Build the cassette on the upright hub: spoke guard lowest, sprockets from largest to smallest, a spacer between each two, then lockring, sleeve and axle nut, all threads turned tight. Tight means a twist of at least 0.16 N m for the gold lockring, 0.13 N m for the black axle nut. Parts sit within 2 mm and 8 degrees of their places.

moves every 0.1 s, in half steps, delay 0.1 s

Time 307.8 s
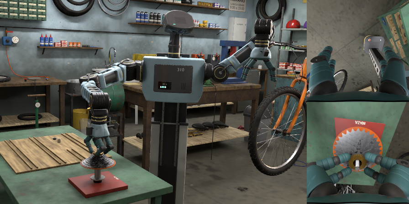C510 R449617594500600500566500425026t518479609i519521609m481521609r481478610e428557668 L617538647500600500400500503112t519566631i519434631m481434631r481566631e639499719

R498500501500398500500
R499500503500376500500
R499498503500370500500
R499498503500368500500
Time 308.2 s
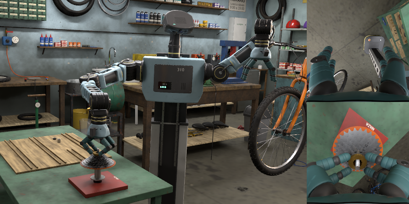C510 R448617594500600500598500479026t518479609i519521609m481521609r481478610e428556668 L617538647500600500400500503112t519566631i519434631m481434631r481566631e639499719

R499498503500368500500
R499498503500368500500
R499498503500368500500
R499498503500368500500
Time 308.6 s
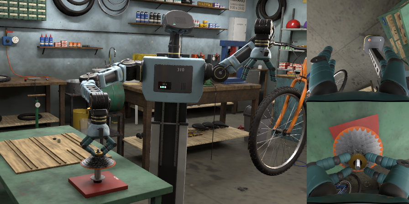C510 R448617594500600500585500552026t518479609i519521609m481521609r481478610e427555668 L616538647500600500400500503112t519566631i519434631m481434631r481566631e639499719

R499498503500368500500
R501500502500368500500
R501500502500366500500
R499500503500366500500
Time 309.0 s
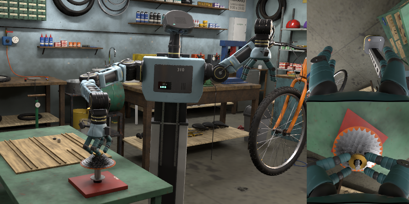C510 R448617594500600500525500597026t518479609i519521609m481521609r481478610e428555668 L616538647500600500400500503112t519566631i519434631m481434631r481566631e639499719

R499498503500368500500
R499498503500368500500
R499498503500368500500
R499498503499368498500
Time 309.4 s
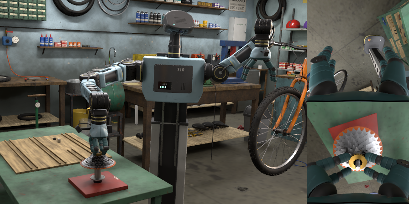C510 R448617594500600501451499587026t518479609i519521609m481521609r481478610e428554668 L616538647500600500400500503112t519566631i519434631m481434631r481566631e639499719

R499498503499368498500
R498498501499368498500
R500500500498368501500
R500500500498368501500
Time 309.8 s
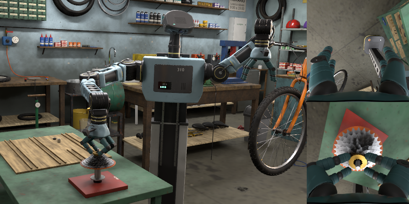C510 R448617594500600500404500528026t518479609i519521609m481521609r481478610e427554668 L616538647500600500400500503112t519566631i519434631m481434631r481566631e639499719

R501500502500366500500
R499498503500366500500
R499498503500368500500
R499498503500368500500
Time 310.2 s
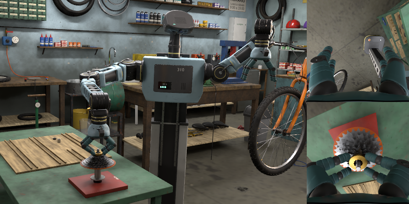C510 R448617594500600500416500445026t518479609i519521609m481521609r481478610e427553668 L617538647500600500400500503112t519566631i519434631m481434631r481566631e639499719

R499500503500390500500
R499500503500432500500
R499498503500470500500
R499498503
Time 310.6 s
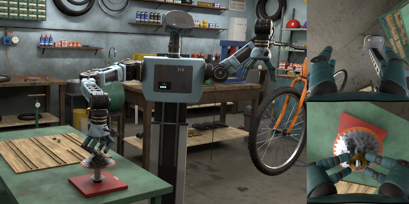C510 R448617594500600500443500418026t518479609i519521609m481521609r481478610e427553668 L617538647500600500400500503112t519566631i519434631m481434631r481566631e639499719

Rt500505500i500495499m500495500r500506499
hold
Ri500495500
Rt500505500i500495500m500495500r500505500
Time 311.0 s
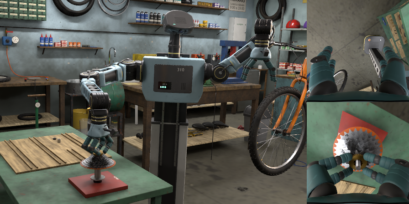C510 R448617594500600500444500417017t519483609i519517609m481517609r481483609e427553668 L616538647500600500400500503112t519566631i519434631m481434631r481566631e639499719

Ri500495500m500495500r500499500
Ri500501500m500501500r500499500
Rt500501499i500497498m500497498r500503498
Rt500503497i500494496m500494496r500507497
Rt500504496i500492494m500491494r500508495
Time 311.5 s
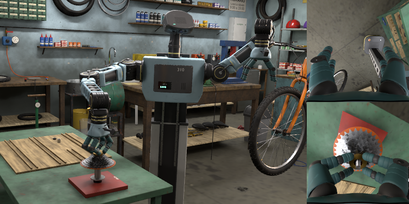C510 R448617594500600500444500417015t519485609i519516609m481517609r481484609e427553668 L617538647500600500400500503112t519566631i519434631m481434631r481566631e639499719

Ri500492495
R499500503500522500500
R499500503500564500500
R499500503499602498500r500507496
R499500503499624498500
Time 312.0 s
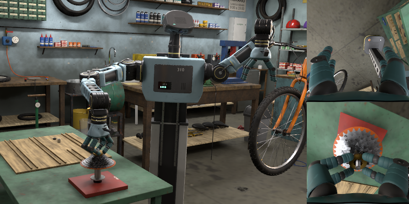C510 R448617594499600500429500430015t519485609i519516609m481517609r481484608e427553668 L617538647500600500400500503112t519566631i519434631m481434631r481566631e639499719

R499500503500632500500
R499500503500634500500
R499500503500634500500
R499500503498632501500e502498496
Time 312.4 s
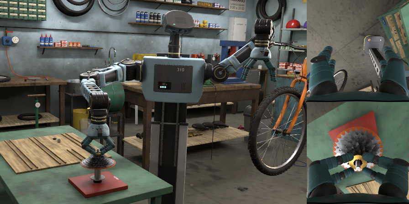C510 R448617594500600500400500498015t519485609i519516609m481517609r481484608e428554668 L617538647500600500400500503112t519566631i519434631m481434631r481566631e639499719

R499500503498632501500
R500500504498634501500
R500500504500634500500
R502500503500634500500
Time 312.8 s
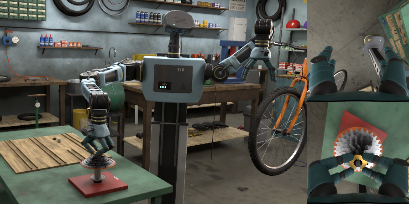C510 R448617594500600500427500568015t519485609i519516609m481517609r481484608e427554668 L616538647500600500400500503112t519566631i519434631m481434631r481566631e639499719

R502500503500634500500
R502500503498634501500
R501500502500634500500
R501500502500634500500
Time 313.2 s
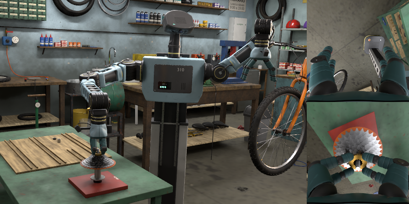C510 R448617594500600500505500600015t519485609i519516609m481517609r481484608e427555668 L616538647500600500400500503112t519566631i519434631m481434631r481566631e639499719

R501500502500632500500
R501500502500632500500
R501500502500632500500
R501500502500634500500
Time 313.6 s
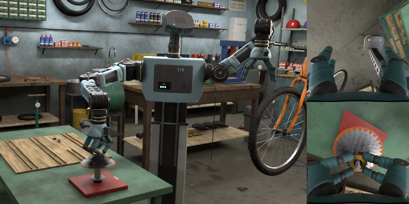C510 R448617594500600500566500575015t519485609i519516609m481517609r481484608e427555668 L616538647500600500400500503112t519566631i519434631m481434631r481566631e639499719

R501500502500634500500
R501500502500634500500
R501500502500634500500
R501500502500634500500
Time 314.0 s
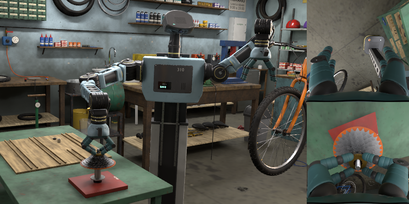C510 R448617594500600500600500498015t519485609i519516609m481516609r481484608e427556668 L616538647500600500400500503112t519566631i519434631m481434631r481566631e639499719

R501500502500610500500
R501500502500570500500
hold
hold
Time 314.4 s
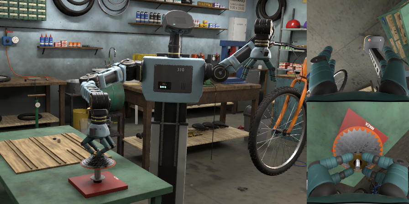C510 R448617594500600500588500453015t519484609i519515609m481516609r481484609e428557668 L616538647500600500400500503112t519566631i519434631m481434631r481566631e639499719

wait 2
Rt500504498i500495497m500494497r500505498
Rt500501499i500498499m500498499r500502499
Rt500499500i500501500m500501500r500499500
Rt500497500i500503500m500504500r500497500
Rt500495500i500506500m500506500r500494500
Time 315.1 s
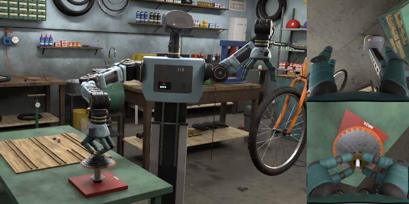C510 R448617594500600500587500451016t518483609i519516609m481516609r481483609e428557668 L616538647500600500400500503112t519566631i519434631m481434631r481566631e639499719

Rt500493500i500508500m500506500r500493500
Rt500496500i500505500
Rr500498500
hold
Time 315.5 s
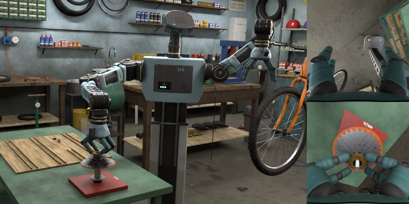C510 R449617594500600500587500451029t518477609i519523609m481523609r481476609e428557668 L617538647500600500400500503112t519566631i519434631m481434631r481566631e639499719

hold
R498480501
R499460503
R498438504500498500500t500502499i500497499m500497499r500503499
R496430509500494500500t500502500i500498500m500498500r500502500
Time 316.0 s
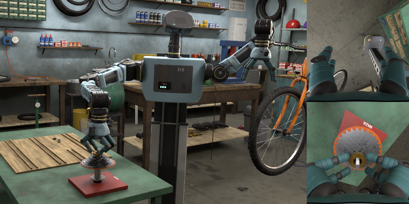C510 R448614594499600500587500451029t518477609i519523609m481523609r481477609e427555668 L616538647500600500400500503112t519566631i519434631m481434631r481566631e639499719

R491432520502492499500i500497499m500497499r500502499
R483444531502492499500t500499501i500500501m500500501r500499501
R475460545502490499500t500500501r500501501e460480531
R466474560500490500500
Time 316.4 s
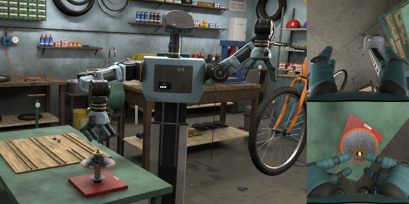C510 R447603597500600500589500454026t518478609i519521609m481521609r481478608e422551671 L617538647500600500400500503112t519566631i519434631m481434631r481566631e639499719

R456488579500488500500t500501500
R447498594502488499500
R442504609502486499500
R435510618502484499500
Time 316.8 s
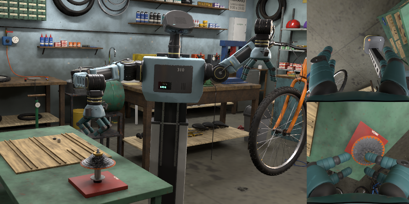C510 R440601610500600499592500460026t518479609i519521609m481521609r481479609e411550684 L616538647500600500400500503112t519566631i519434631m481434631r481566631e639499719

R434516623502482499500
R432524624502482499500
R434530623504482500500
R433534622504482500500
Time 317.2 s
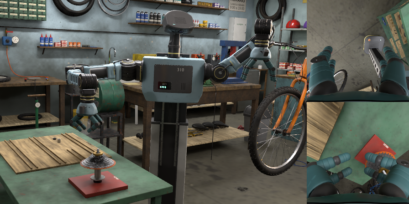C510 R429604630500600498595500470026t518479609i519521609m481521609r481479609e401547705 L616538647500600500400500503112t519566631i519434631m481434631r481566631e639499719

R434536620503482501500
R433536622502482499500
R435536622502484499500
R434536620502484499500
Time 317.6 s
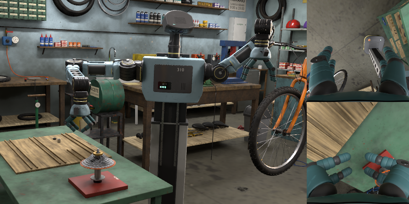C510 R416611652500600499598500481026t518479609i519521609m481521609r481479609e399540725 L616538647500600500400500503112t519566631i519434631m481434631r481566631e639499719

R434536620502484499500e518456608
R434536620502482499500
R436534619500482500500
R436534619501482502500
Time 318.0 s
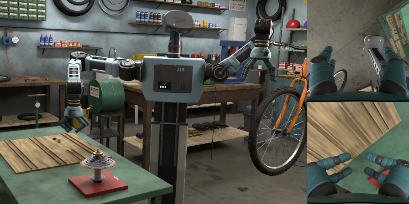C510 R405617672500600499600500491026t518479609i519521609m481521609r481479609e402532743 L616538647500600500400500503112t519566631i519434631m481434631r481566631e639498718

R436534619501484502500
R436534619503484501500e537470566
R434536620500484500500e536478557
R434536620500482500500e535486556
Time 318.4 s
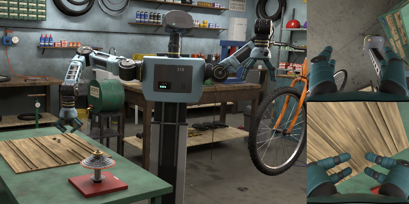C510 R396622689500600500600500499026t518479609i519521609m481521609r481479609e409527754 L616538647500600500400500503112t519566631i519434631m481434631r481566631e639499718

R434534620500482500500
R437534617501482502500
R440532610501484502500
R445532600501486502500e518506526
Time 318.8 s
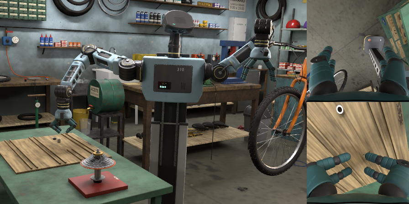C510 R385628709500600499600500510026t518479609i519521609m481521609r481479609e414525761 L616538647500600500400500503112t519566631i519434631m481434631r481566631e639499719

R453532586501488502500e512514521
R463536571501490502500
R473540549501490502500
R485540530
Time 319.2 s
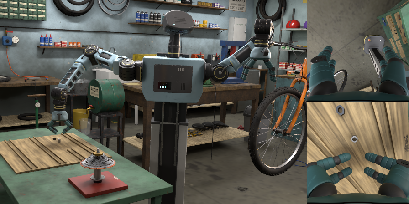C510 R377635724500600499598500517026t518479609i519521609m481521609r481479609e415528764 L616538647500600500400500503112t519566631i519434631m481434631r481566631e639499719

R493528511
hold
R501504502
R501500502
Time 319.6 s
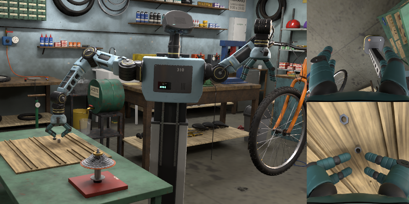C510 R376639725500600500598500519026t518479609i519521609m481521609r481479609e414529763 L616538647500600500400500503112t519566631i519434631m481434631r481566631e639499718

R501500502500498500500
hold
hold
hold
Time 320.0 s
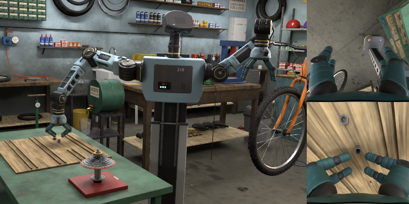C510 R376639725500600500598500520026t518479609i519521609m481521609r481479609e414529763 L616538647500600500400500503112t519566631i519434631m481434631r481566631e639499718

R502510499500502500500
R502522499
R502530499500504500500
R502532499
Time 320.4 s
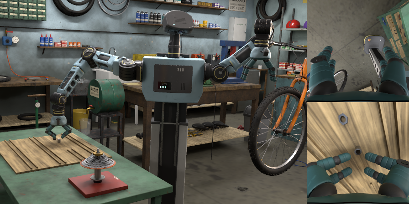C510 R376642725500600500598500518026t518479609i519521609m481521609r481479609e412531762 L616538647500600500400500503112t519566631i519434631m481434631r481566631e639499719

R500528500
R501522502e491518493
R501514502
hold
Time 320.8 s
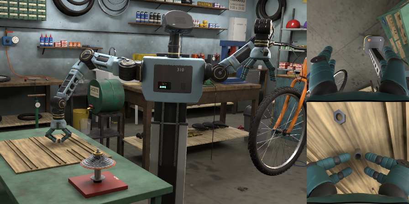C510 R376646725500600500598500518026t518479609i519521609m481521609r481479609e411533761 L616538647500600500400500503112t519566631i519434631m481434631r481566631e639498719

hold
Rt500505500i500495500m500495500r500505500
hold
Rt500505500i500495500m500495500r500505500
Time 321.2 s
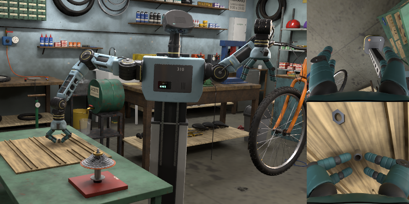C510 R376646725500600500598500518019t518483609i519518609m481518609r481482609e411533761 L616538647500600500400500503112t519566631i519434631m481434631r481566631e639498719

Rt500505500i500495500m500495500r500505500
Rt500505500i500495500m500495500r500505500
Rt500503500i500495500m500495500r500505500
Rt500499499i500500499m500495500r500505500
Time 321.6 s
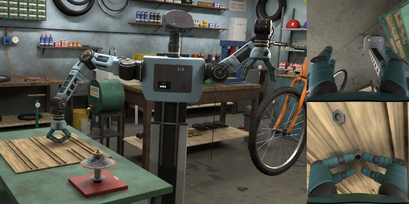C510 R376646725500600500598500518011t519487610i519514610m481513609r481488609e411533761 L616538647500600500400500503112t519566631i519434631m481434631r481566631e639498719

Rt500499499m500495500r500505500
Rm500495500r500505500
Rm500495500r500505500
Rt500501499i500498499m500499499r500501499
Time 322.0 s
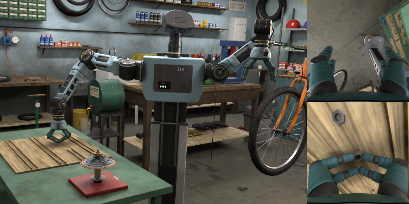C510 R376646725500600500598500518014t519485609i519515609m481507609r481493609e411533761 L616538647500600500400500503112t519566631i519434631m481434631r481566631e639498719

Rt500503498i500495497m500498497r500502497
Ri500494497m500497496r500503496
hold
R500498500t500503499m500497498
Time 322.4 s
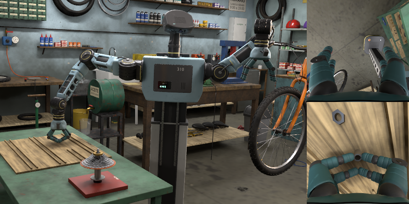C510 R376646725500600500598500518011t519486608i519513609m481507608r481494607e411533761 L616538647500600500400500503112t519566631i519434631m481434631r481566631e639498719

R500494500
R500488500
R503482501
R501478502
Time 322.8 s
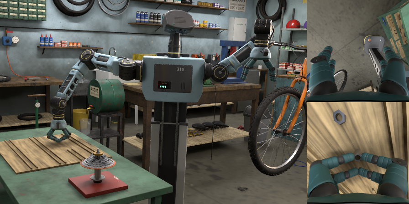C510 R376645725500600500598500518011t519486609i519514609m481507608r481494607e411532761 L616538647500600500400500503112t519566631i519434631m481434631r481566631e639498719

R501474502
R500472500
R502478499
hold
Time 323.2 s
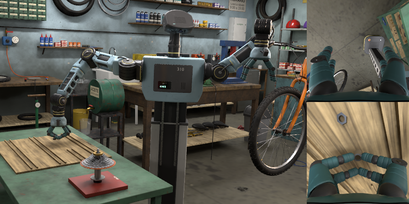C510 R376641725500600500598500518011t519486609i519514609m481507608r481494607e413530762 L616538647500600500400500503112t519566631i519434631m481434631r481566631e639498719

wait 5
R502500499
hold
hold
hold
R511494484
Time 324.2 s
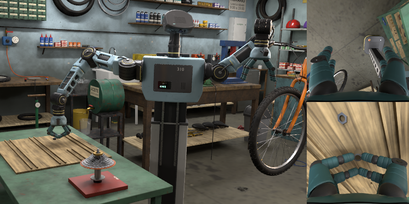C510 R376640725500600500598500518011t519486609i519514609m481507608r481494607e413530762 L616538647500600500400500503112t519566631i519434631m481434631r481566631e639498719

R522488466
R533480443e495490487
R541474424e491494485
R553468406e487496478
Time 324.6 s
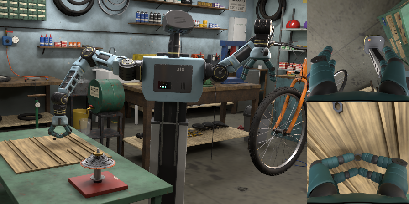C510 R380638717500600500598500518011t519486609i519514609m481507608r481494607e412529761 L616538647500600500400500503112t519566631i519434631m481434631r481566631e639499719

R559462393e482498469
R564460385500500500500e476502460
R567460381e474514460
R567460381
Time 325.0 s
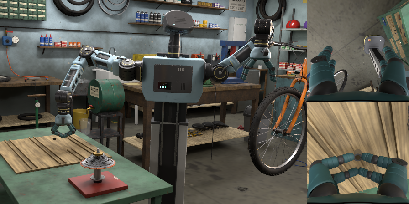C510 R390631699500600500598500518011t519486609i519514609m481507608r481494607e409529755 L616538647500600500400500503112t519566631i519434631m481434631r481566631e639499719

R566460380
R566458380
R566458380
R568458380
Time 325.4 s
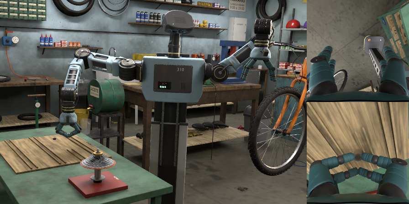C510 R401625678499600500598500518011t519486609i519514609m481507608r481494607e403533745 L616538647500600500400500503112t519566631i519434631m481434631r481566631e639499719

R567460381
R567460381
R567460381498500501500
R567458381t500503497i500496498
